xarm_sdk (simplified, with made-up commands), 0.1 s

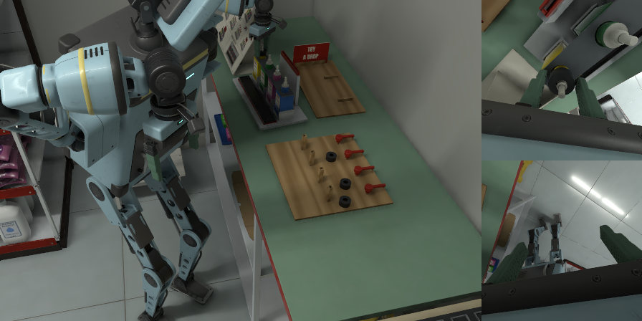R 356 -244 429, 0 0 -100, 0 -100 0, 110. L 6 673 153, -1 0 -100, -10 -100 0, 45. Base. Camera 888 -787 1091, -42 62 -67, 83 56 0
right.set_servo_cartesian([356.4, -244.3, 428.8, 180.0, -0.2, 0.0])
right.set_gripper_position(850)
left.set_servo_cartesian([5.7, 673.2, 153.1, 180.0, 0.4, -5.6])
left.set_gripper_position(350)
base.move(0.0, 0.0, 0.0)

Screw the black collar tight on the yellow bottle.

right.set_servo_cartesian([356.4, -244.2, 428.7, 180.0, -0.2, 0.0])
left.set_servo_cartesian([5.7, 673.3, 154.1, 180.0, 0.4, 20.5])
